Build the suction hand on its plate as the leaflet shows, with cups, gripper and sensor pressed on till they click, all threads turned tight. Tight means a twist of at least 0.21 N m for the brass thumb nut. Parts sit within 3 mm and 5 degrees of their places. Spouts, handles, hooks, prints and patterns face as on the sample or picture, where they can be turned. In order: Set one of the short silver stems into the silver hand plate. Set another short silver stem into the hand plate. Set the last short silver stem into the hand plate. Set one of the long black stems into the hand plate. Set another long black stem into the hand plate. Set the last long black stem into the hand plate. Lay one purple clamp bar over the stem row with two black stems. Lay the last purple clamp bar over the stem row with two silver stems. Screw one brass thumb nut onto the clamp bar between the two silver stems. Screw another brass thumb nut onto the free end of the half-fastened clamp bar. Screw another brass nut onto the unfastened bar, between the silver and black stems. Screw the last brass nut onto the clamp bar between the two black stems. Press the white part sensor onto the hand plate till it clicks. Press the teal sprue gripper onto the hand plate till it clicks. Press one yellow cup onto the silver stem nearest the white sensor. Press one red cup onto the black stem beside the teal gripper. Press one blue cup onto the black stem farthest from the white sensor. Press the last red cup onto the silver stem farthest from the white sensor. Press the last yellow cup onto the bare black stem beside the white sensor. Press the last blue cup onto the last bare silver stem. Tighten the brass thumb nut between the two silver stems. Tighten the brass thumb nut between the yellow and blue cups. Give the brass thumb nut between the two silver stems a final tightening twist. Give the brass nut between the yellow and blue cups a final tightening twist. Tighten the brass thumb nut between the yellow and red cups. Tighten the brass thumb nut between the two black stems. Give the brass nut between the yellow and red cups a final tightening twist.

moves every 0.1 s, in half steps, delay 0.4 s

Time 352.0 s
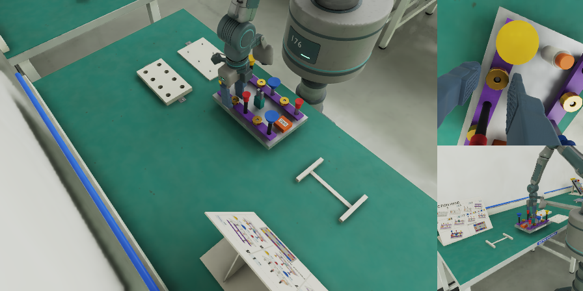C558 R508694414505600504572494569039e539545443

hold
R502498502500506500500
R502498502500508500500
R502498502500510500500
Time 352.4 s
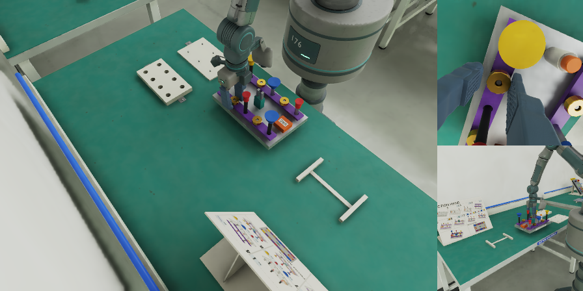C558 R508696414504600504572494569029e538547442

R502498502500510500490
hold
hold
hold
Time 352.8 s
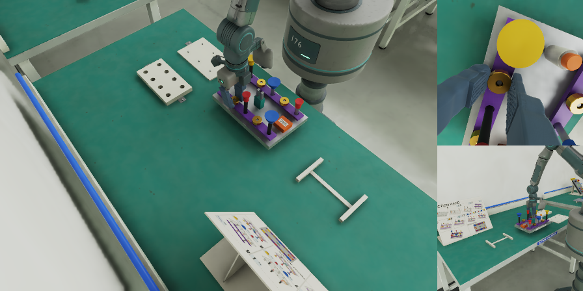C558 R508696414505600504575494566028e538547442

hold
R502498502498512500500
R504498501498522500500
R504498499500528500500
R504498499500528500500
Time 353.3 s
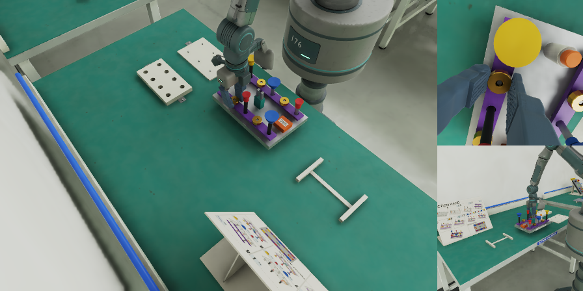C558 R508696414505600504578494563028e538547442

R504498499500530500500
R504498499500530500500
R504498499500530500500
R504498499500528500500
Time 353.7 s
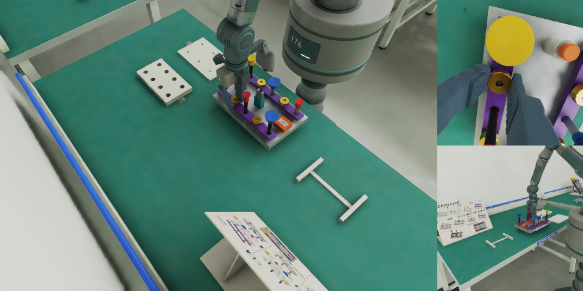C558 R508696413505600503584494553027e538547442

R504498499500528500500
R504498499500528500500
R504498501500518500500
R502498502500508500500
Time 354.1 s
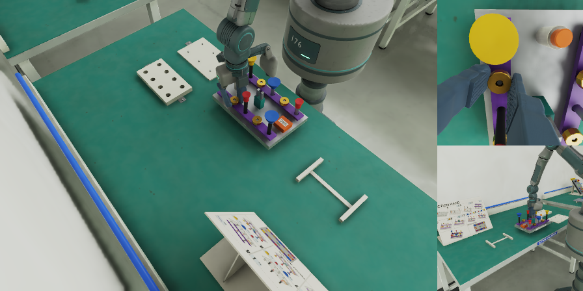C558 R509696413506600502593494535027e538547442

hold
hold
R502498502500504500500
R502498502500508500500
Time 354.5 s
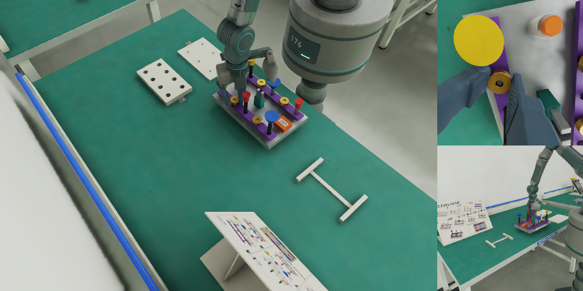C558 R509696412506600501598494519027e538547442

R502498502500510500500
R502498502500510500500
hold
hold
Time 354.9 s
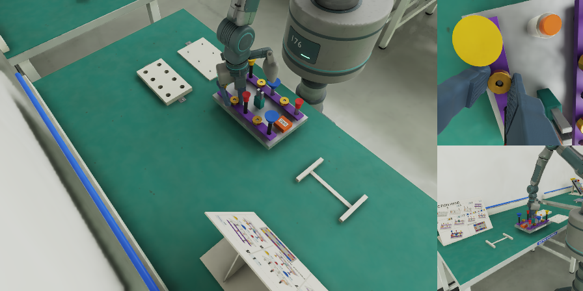C558 R509696412506600501598494518027e538547442

R505496503500500500510
R507496503500496500508
R505496507500470500500
R501498510500442500500
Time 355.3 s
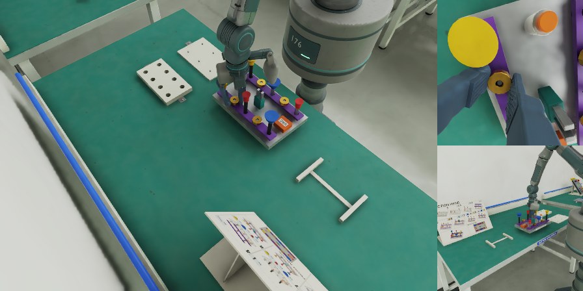C558 R509696412506600501599494513027e538547442

R498498512500426500500
R496498511500424500500
R494496511500424500500
R493498509500428500500
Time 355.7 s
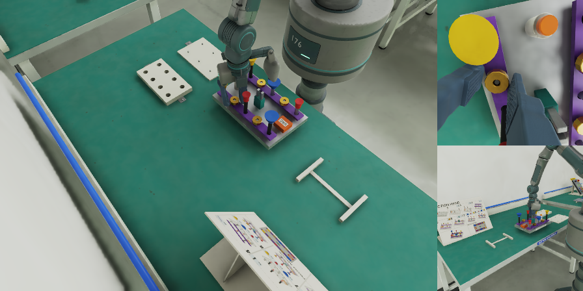C558 R509695413506600502597494526035e539546442

R495498507500452502500
R498498502500482502487
R500498500
R500498498
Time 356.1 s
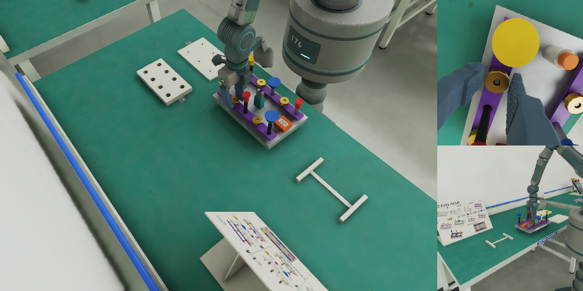C558 R508695415505600504570494571035e538546442

R502498502500504500500
R504498501500508500500
R504498501500510500500
R504498501500510500490
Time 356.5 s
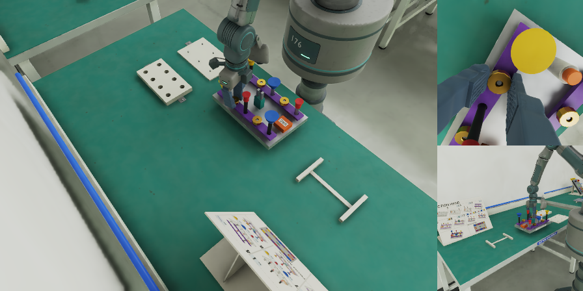C558 R507695414503600505559494580028e538546442

R502498502500508500500
hold
hold
hold
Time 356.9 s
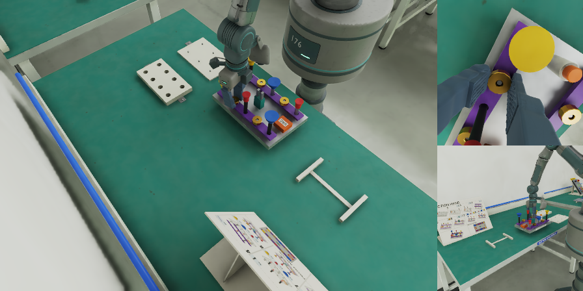C558 R507695414503600505563494578028e539547442

hold
R504498501500512500500
R504498501500522500500
R504498499500528500500
R504498499500530498500
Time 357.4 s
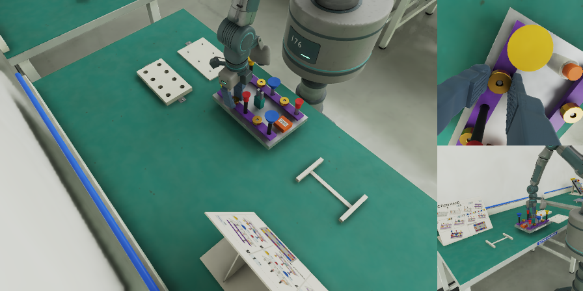C558 R508695414503600505564494576027e538547442

R504498499500530498500
R504498499500530500500
R504498499500530500500
R504498499500528500500
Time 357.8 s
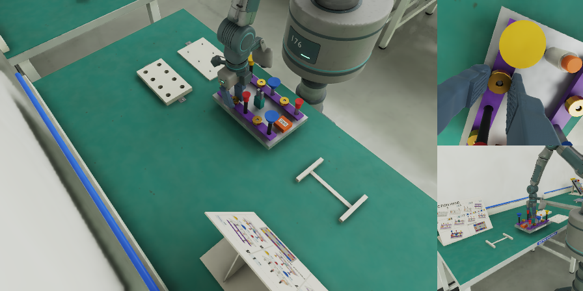C558 R508695414504600504574494567027e539547442

R504498501500522500500
R504498501500516500500
R504498501500512500500
R504498501500512500500
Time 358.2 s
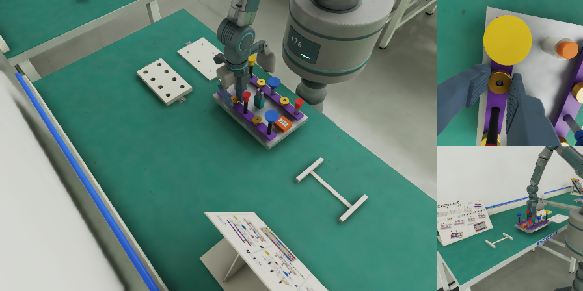C558 R508695413505600503586494551027e538547441

R504498501500512500500
R504498501500512500500
R504498501500510500500
R504498501500510500500
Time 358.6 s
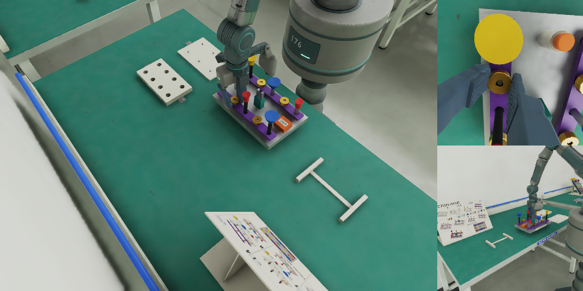C558 R508695413505600503590494542027e538547441

R504498501500512498500
R502498502500498500500
hold
hold
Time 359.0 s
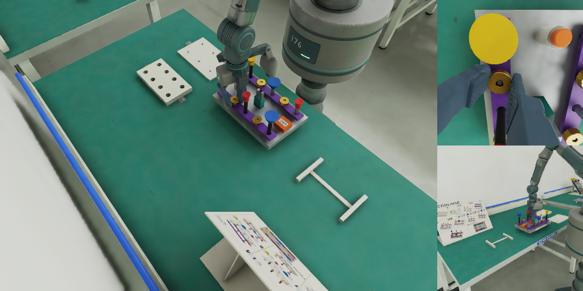C558 R508695413505600503593494537027e539547441

hold
hold
R502498502500502500500
R502498500500508500500
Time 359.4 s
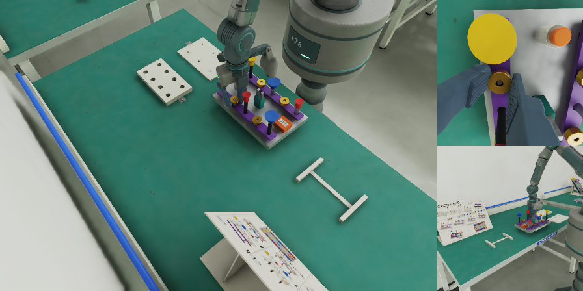C558 R508695413505600503593494536027e539547441

R502498500500512500500
R502498500500516500500
hold
hold
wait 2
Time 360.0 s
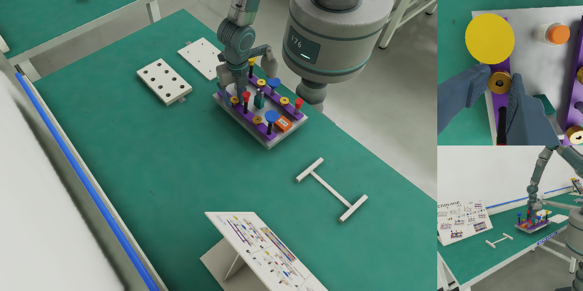C558 R509696413505600502595494532027e539547441

hold
hold
R501498504
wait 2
R502498502500506500500
R502498502500508500500
R502498502500512500500
R502498502500512500500
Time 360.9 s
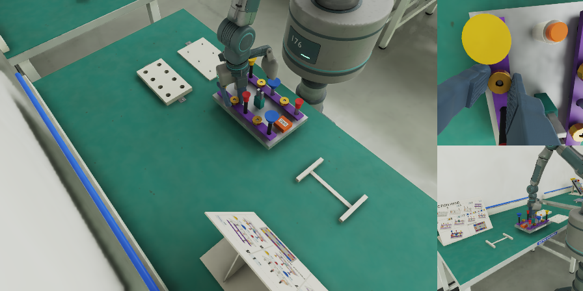C558 R509696412505600502596494529027e538547441

hold
hold
R501498504500504500512
R503498504
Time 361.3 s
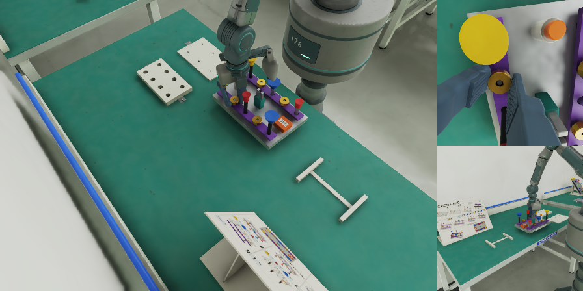C558 R509696412505600502597495525027e539547441

hold
hold
hold
R502498502
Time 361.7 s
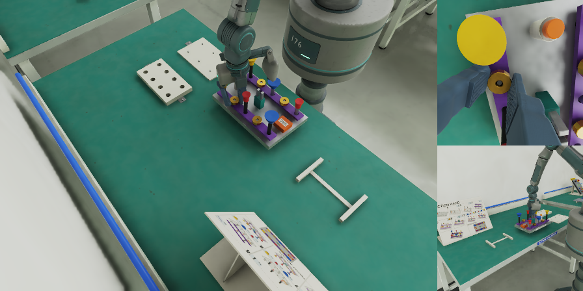C558 R509696413505600502597494524035e538547441

R504498501
hold
hold
hold
R500488502
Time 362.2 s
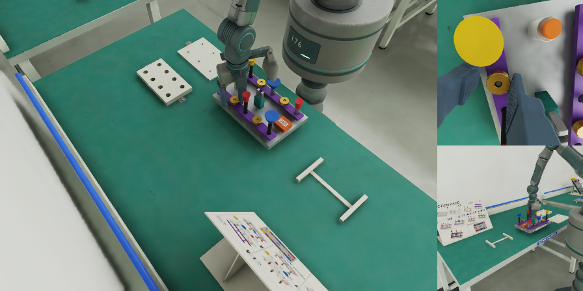C558 R509696413505600502597494523039e538547442

R502476502
R502454502
R504436501
R506416497500496500500
R509406493500492500500
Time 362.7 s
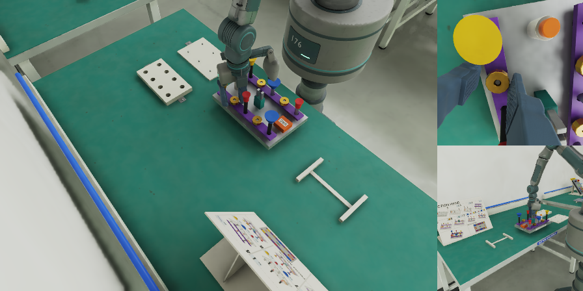C558 R509694412505600502597495523039e539546442

R518404483500486500500
R526412474500480498500
R534434467500478498500
R537458462500476498500
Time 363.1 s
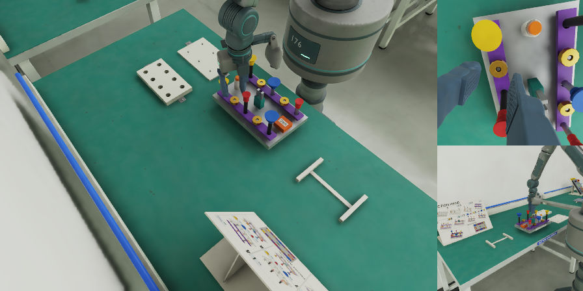C558 R510681412505600502597495524039e545539447

R541488460500476500500
R544510457500476500500
R544540457500476500500
R539558462500474498500
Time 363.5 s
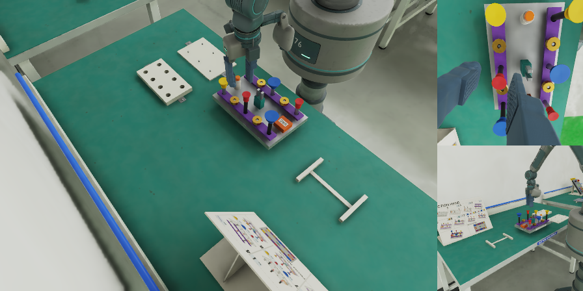C558 R515666407505600502593494537039e555530452

R528568474500478498500
R516562484498486498500
R509546495498492500500
R504528501
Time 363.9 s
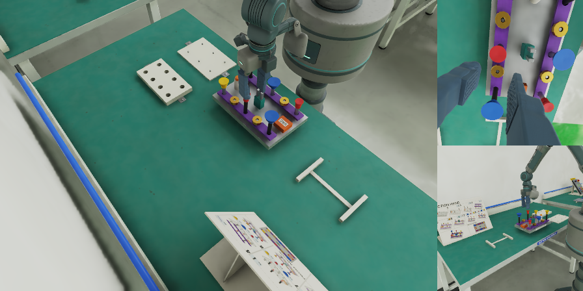C558 R523670397504600504585494552039e558532446

R503512504
hold
hold
hold
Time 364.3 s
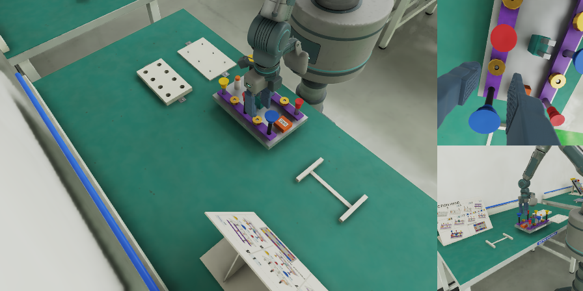C558 R526681394505600504579494560039e555539437

hold
hold
R498496502
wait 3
R500506502
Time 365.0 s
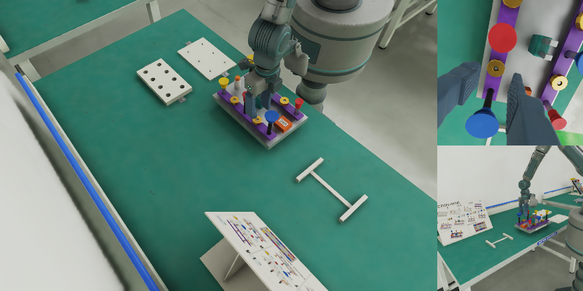C558 R526683394505600504579494560039e555540436

R500518502
R498536500
R498546498
R498546500
R498538498
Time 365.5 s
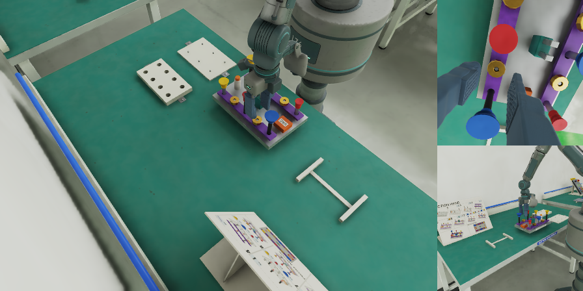C558 R526683394505600504579494560039e555540436

R498524500
R498514500
R498504500
R500500502500500500483
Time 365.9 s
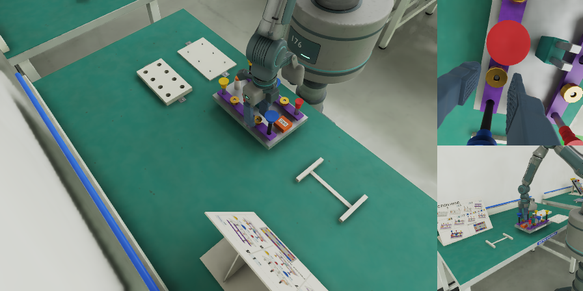C558 R526693394505600504579494560039e551546432

R500498502500502500500
R500498502500504500500
R500498502500506500500
R502498502500508500500
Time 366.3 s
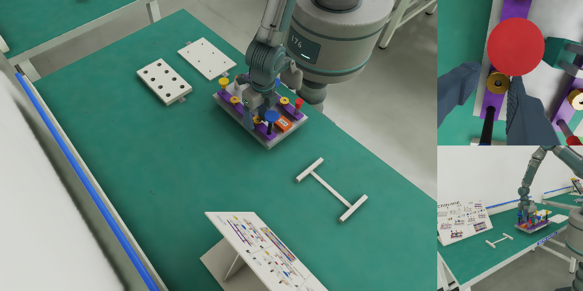C558 R525696393505600504579494560039e550548430

R502498502500510500500
R502498502500510500500
R503498504500506500490
hold
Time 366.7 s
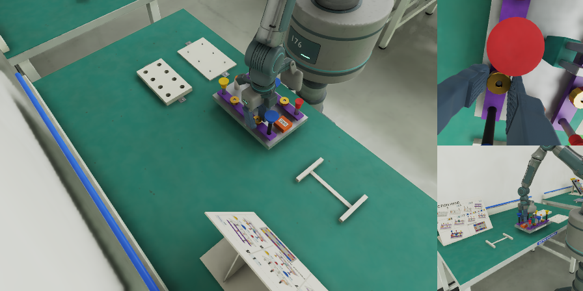C558 R525696393505600504581494558029e550549430

R501498504
hold
hold
hold
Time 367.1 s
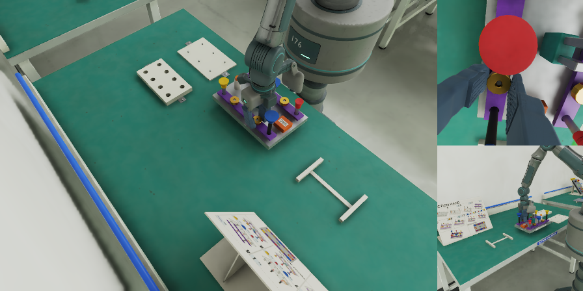C558 R525696393505600504584494553029e550549430

hold
R502498502500510500500
R502498502498520500500
R502498502498528500500
R502498502500528500500
R502498502500528500500
R502498502500526500500
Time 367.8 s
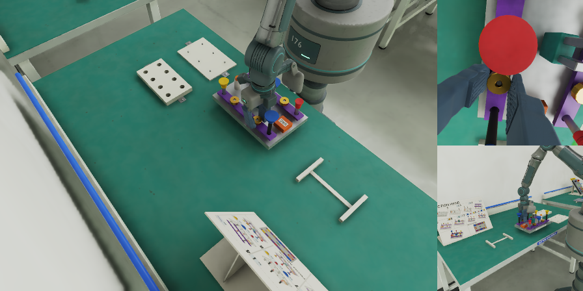C558 R525696393505600504585494552029e550549430

R502498500500528500500
R502498500500526500500
R502498502500518500500
hold
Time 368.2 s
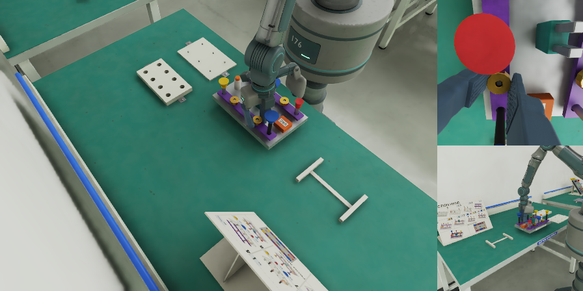C558 R526696392506600502593494535029e550548430

hold
R503496504500500500510
R503496506500496500507
R503496508500470500500
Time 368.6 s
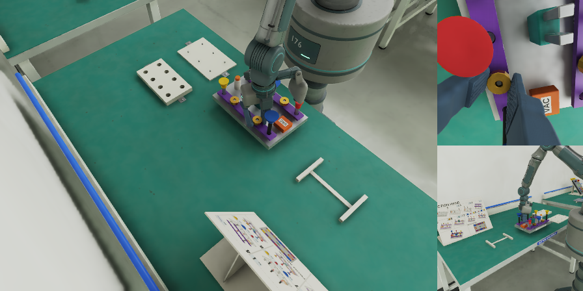C558 R526696391506600501598494519029e550548430

R499498510500444500500
R498498512500426502500
R494498513500424502500
R494496511500424500500
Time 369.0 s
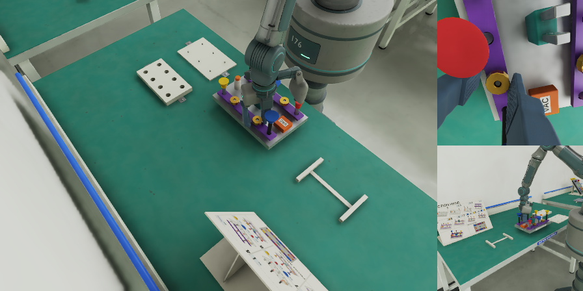C558 R526696392506600501598494520039e550548430

R491496509500430500500
R495498507500454500500
R499498504500480500487
R500498500
